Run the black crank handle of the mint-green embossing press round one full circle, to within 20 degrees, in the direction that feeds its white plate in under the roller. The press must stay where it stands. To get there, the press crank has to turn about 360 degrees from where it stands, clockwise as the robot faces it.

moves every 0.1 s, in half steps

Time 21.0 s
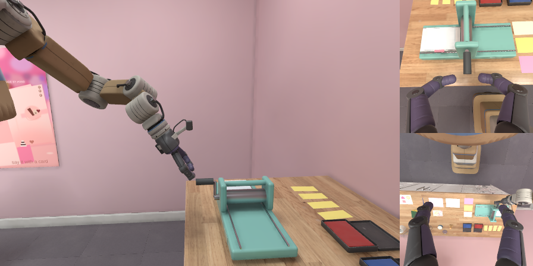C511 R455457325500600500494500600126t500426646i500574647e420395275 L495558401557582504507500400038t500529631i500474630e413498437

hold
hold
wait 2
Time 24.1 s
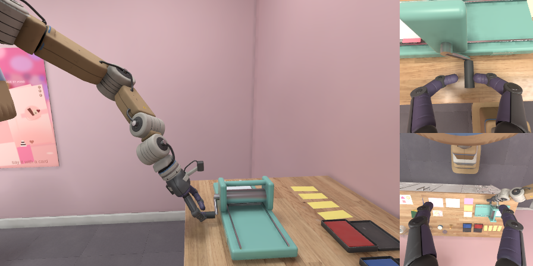C511 R455457325500600500494500600126t500426646i500574647e420395275 L502585394557582503505500400026t500520631i500477632e433491427

L496520550e501490506
L496518552i500502499e497494508
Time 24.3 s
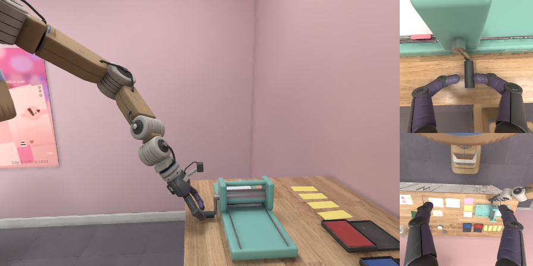C511 R455457325500600500494500600126t500426646i500574647e420395275 L502588399557582503505500400023t500521631i500481631e433490428

L496514554t500498499e495494509
L496504554e497488512
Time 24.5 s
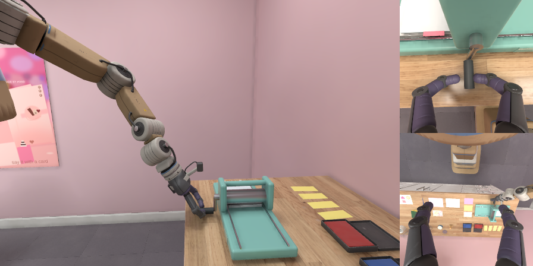C511 R455457325500600500494500600126t500426646i500574647e420395275 L502590406557582503505500400022t500520630i500481631e433490429

L496494556502502500500e494482517
L496480550
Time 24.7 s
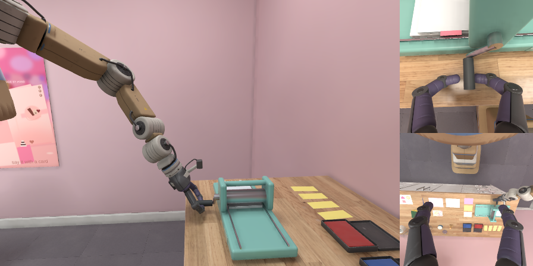C511 R455457325500600500494500600126t500426646i500574647e420395275 L501589412557582503505500400022t500520630i500481631e432488431

L495468542
L497456530t500498499
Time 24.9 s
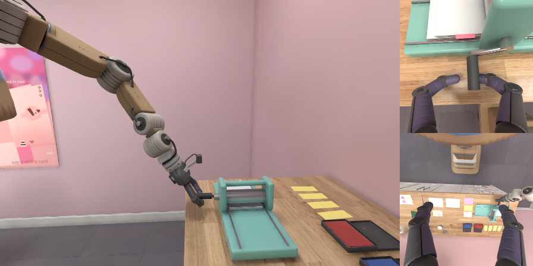C511 R455457325500600500494500600126t500426646i500574647e420395275 L501586416557582503505500400022t500520630i500481631e430485434

L498450516
L498450500
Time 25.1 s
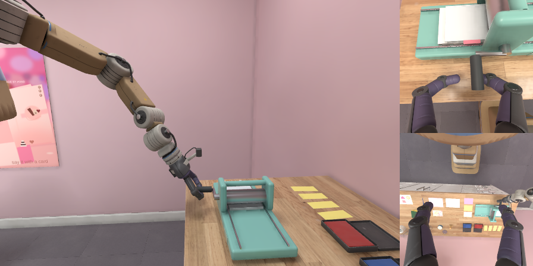C511 R455457325500600500494500600126t500426646i500574647e420395275 L501581417557582503505500400022t500520630i500481631e429482437

L500454486
L499458472
